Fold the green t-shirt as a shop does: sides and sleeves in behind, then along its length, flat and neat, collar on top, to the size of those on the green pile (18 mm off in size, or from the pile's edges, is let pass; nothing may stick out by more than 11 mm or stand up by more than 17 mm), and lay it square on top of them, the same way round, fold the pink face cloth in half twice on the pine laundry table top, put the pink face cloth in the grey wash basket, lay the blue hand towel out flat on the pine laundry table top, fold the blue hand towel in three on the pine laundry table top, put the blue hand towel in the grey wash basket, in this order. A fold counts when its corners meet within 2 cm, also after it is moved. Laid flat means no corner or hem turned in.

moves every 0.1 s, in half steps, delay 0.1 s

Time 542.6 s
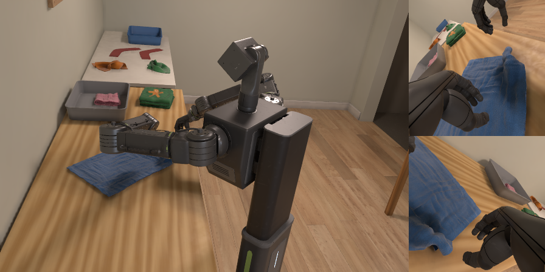C527 R492716668499600499416499554029t513518605i518560605m504560605r490561603l477563591e583644666 L461717627501600500508500400019t513476604i518445605m504444605r490444602l476442592e439656533

R475502516496496511500t500502500m500498500r500498500l500498500 L533502517501504494500t501491498i500505499m500503499r500502500l500502500
R473504517496496511500t500505499m500499500 L537504518501504494500t500503501i500498501m500499501
R471506515495496512500t501510498i500495499m500497499r500498500l500498500 L538506520501504494500t500494498i500503499m500502499r500502500l500502500
R466508514495496514500t500501500i500499500m500499500 L540510523500504492500t499504502i500500501m500501501
R464510515495496514500t500506499i500496500m500497500r500498500l500498500 L541512525502504491500t500499500i500501500m500501500
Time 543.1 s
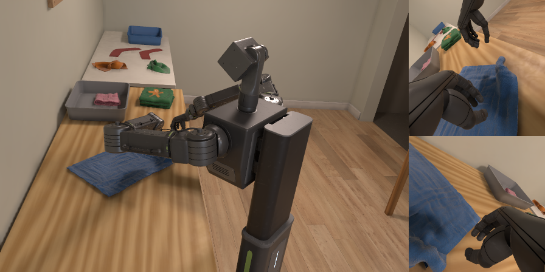C527 R486717673491599495415495552018t513526603i518556605m504558605r490558603l477560591e580645666 L468719632505600500505500400010t513470603i518448605m504446604r490447602l476445592e442658538

R462514513495494514500t499496502i500501501m500499501 L543514527502504491500t501491497i500505498m500502499e520510532
R457516510495494514500t500502500i500499500m500499500r500498500l500498500 L541514527503504493500t500499500i500501500m500501500e522512534
R454518507495494514500t501510497i500494499m500497499 L539516528501504494500t499504502i500499501e525514535
R451520501495496514500t500499500i500498500m500497500r500498500l500498500 L538520530500504492500t499507502e526518533
R448524498495496512500t500501500i500499500m500499500 L536524532500504492500
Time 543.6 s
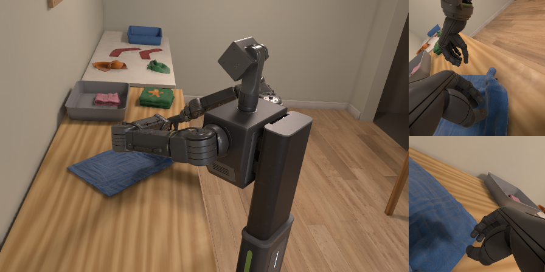C527 R476721676481598490413488548010t513531603i518553605m504555605r490556602l477557591e574648666 L478722638512599500502500400010t513470604i518449605m504448605r490448602l476446592e446661545

R446528496495496512500t499494502i500501501m500499501r500498500l500498500 L533528533503502493500
R450532496496496511500t500500501i500499500m500499500 L530530530503502493500t500501500
R455532494496498509500t501507498i500495499m500498499 L524532525501502496500
R468534495t500499500i500499500m500499500 L519532518
R481532496499500504500i500501500 L513532511
